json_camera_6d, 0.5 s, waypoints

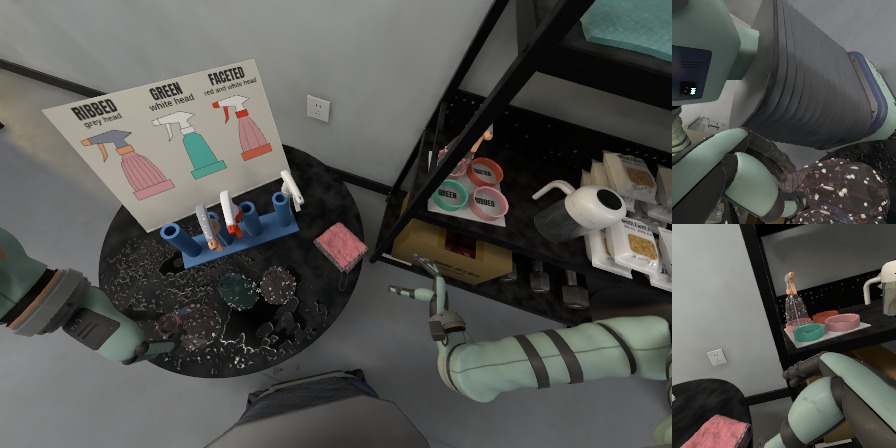R 152 107 537, -70 -32 64, 66 -65 39, 81, tips 13 -8 104, 18 86 105, 3 87 105. L -243 145 347, 10 21 97, -75 -63 21, 20, tips 13 -22 104, 18 -55 106, 4 -55 105. Base. Head -12 34. Camera 636, 10 -43 -90
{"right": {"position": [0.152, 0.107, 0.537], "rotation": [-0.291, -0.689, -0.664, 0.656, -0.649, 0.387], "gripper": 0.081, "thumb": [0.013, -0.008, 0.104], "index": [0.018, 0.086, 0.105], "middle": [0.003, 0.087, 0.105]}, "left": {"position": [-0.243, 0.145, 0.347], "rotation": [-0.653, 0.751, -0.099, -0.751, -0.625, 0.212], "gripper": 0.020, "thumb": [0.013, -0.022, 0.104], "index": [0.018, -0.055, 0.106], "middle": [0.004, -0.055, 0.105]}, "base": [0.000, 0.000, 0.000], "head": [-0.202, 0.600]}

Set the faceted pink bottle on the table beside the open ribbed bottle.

{"right": {"position": [0.045, 0.167, 0.536], "rotation": [-0.357, -0.603, -0.713, 0.462, -0.778, 0.427], "gripper": 0.081, "thumb": [0.012, -0.008, 0.104], "index": [0.018, 0.087, 0.105], "middle": [0.003, 0.086, 0.105]}, "left": {"position": [-0.142, 0.136, 0.352], "rotation": [-0.643, 0.760, -0.101, -0.759, -0.614, 0.216], "gripper": 0.006, "thumb": [0.014, -0.033, 0.101], "index": [0.018, -0.046, 0.103], "middle": [0.004, -0.053, 0.105]}, "base": [0.000, 0.000, 0.000], "head": [-0.202, 0.600]}
